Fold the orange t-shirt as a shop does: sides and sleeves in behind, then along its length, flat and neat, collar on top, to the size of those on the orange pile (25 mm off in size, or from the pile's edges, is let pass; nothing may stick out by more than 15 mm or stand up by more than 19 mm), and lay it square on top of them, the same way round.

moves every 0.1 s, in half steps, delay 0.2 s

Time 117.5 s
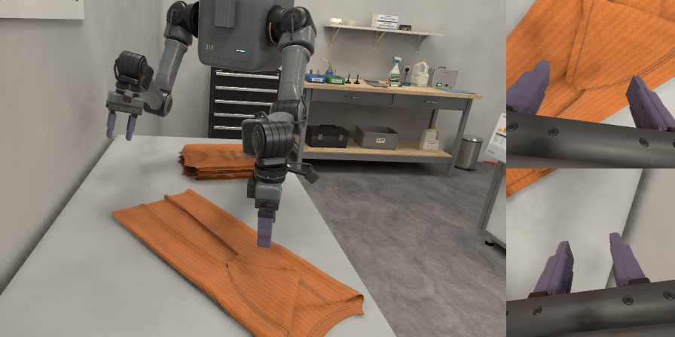C520 R410585527482598490415479452045e419573613 L520606438504600504486504401093e534559521

R500464500e500460503 L500464500e498460501
R500472500e500462507 L500472500e496460501
R500486500e501478504 L500486500e496476501
R500496500
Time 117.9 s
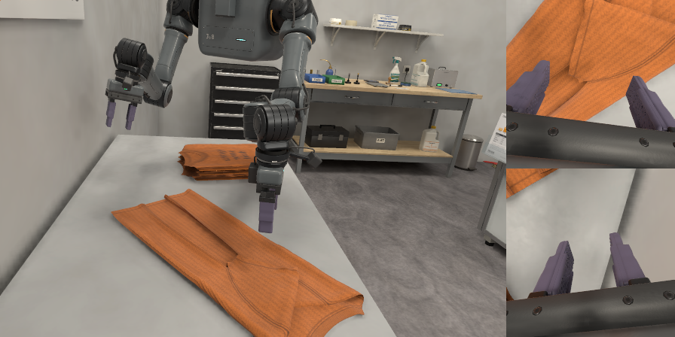C520 R410578527482598490415479452045e419565614 L521598438504600504486504401093e533550522

hold
hold
R500498500 L500498500
hold
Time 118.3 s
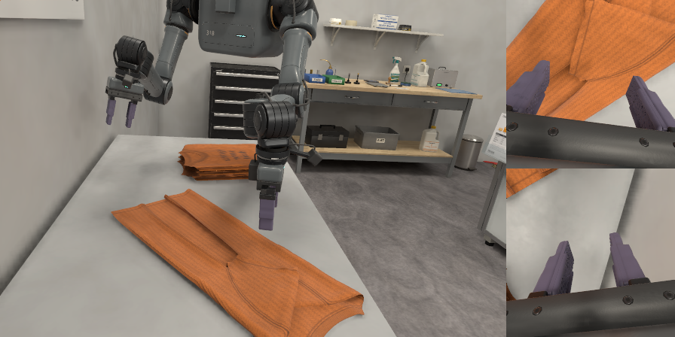C520 R410577527482598490415479452045e419564614 L520598438504600504486504401093e533549522

R500504500502496499500 L496500508
R497508500503490498500 L490500523500498500500
R497516500505480496500 L479502541498494501493
R497524500505472494500 L468506557498492501500
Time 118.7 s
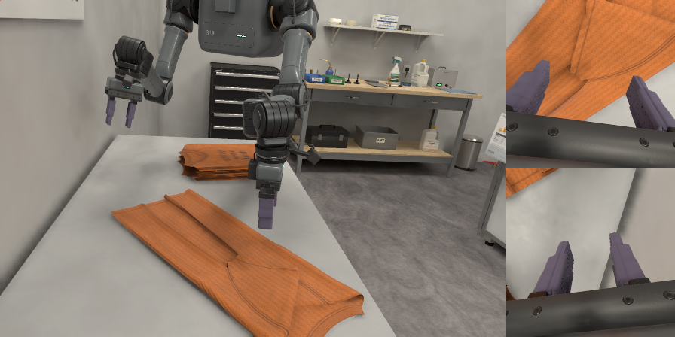C520 R410578527483598490416480449045e420564614 L519598440504600503487504401093e534551523

R497528500507468492500 L461508568500490503488
R496530498510466493500 L460508569500490503500
R496530498510466493500 L460510569498490501496
R496530498508466494500 L458512570498490501500
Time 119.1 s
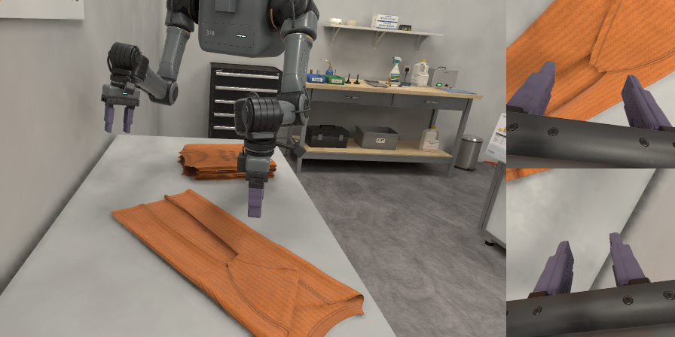C520 R409584527490599493430488430045e426565613 L511599454502600502494502400081e538558533

R496532498508468494500 L457514571500492503495e517520535
R496532498507468492500 L454514571500492503500
R495530496507466492500 L453512569498490501495
R496532498506466495500 L449514572500490503500
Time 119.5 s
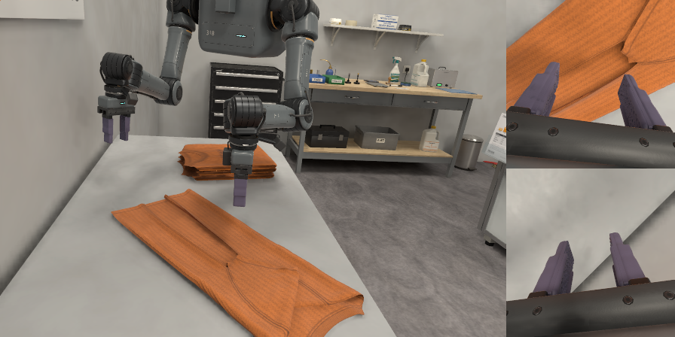C520 R408591526497600497450496414045e429564611 L502602470501600500501500400072e542563542

R495534496503466498500 L448518573501490502495
R494536495500466500500 L446520574500490500500
R494538495500466500500 L445522576500490500496e503508520
R494538495500466500500 L442524575501490502500e496506518
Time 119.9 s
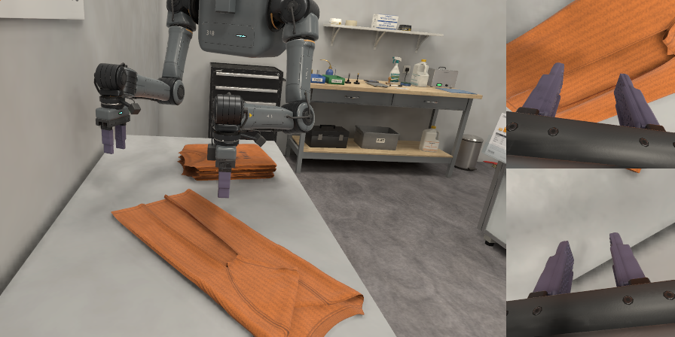C520 R407599525500600500475500403045e430564610 L490606486500600500509500400062e544566549

R494536495498466501500 L442526572501490502495
R494536495500466500500 L441528574500490500500
R494538495500468500500 L441530574500490500495
R494536492498468501500 L440530569500490500500
